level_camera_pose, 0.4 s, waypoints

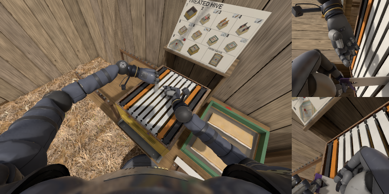R 111 480 417, -68 23 69, 73 25 63, 0, tips 21 44 80, 17 48 124, 6 44 75, -10 40 66, -23 39 60. L 69 462 453, 62 63 47, -72 22 65, 0, tips 15 -41 124, 17 -51 125, 7 -45 63, -10 -42 56, -22 -42 51. Base. Head 0 54. Camera 807, 0 81 58, 100 0 0
R528620354432523569573525563000t500500500i500500500m500500500r500500500l500500500 L517615363562563547428522565000t500500500i500500500m500500500r500500500l500500500 B500500500 E500500

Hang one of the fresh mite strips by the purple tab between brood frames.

R537618346432522570573525563000i500500501 L517627363560563548426522563000t505480492i504518492
